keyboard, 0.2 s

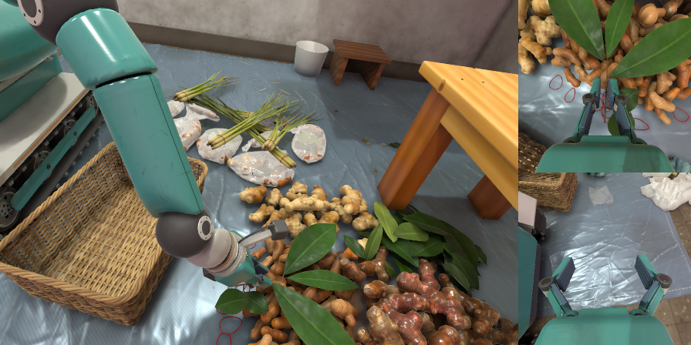R -663 381 137, 78 62 -11, -9 -5 -99, 96. L 77 512 295, 55 81 21, 26 7 -96, 12. Camera 587, 9 65 75, 99 -14 0

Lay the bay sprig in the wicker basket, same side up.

L> d4 f6 w2
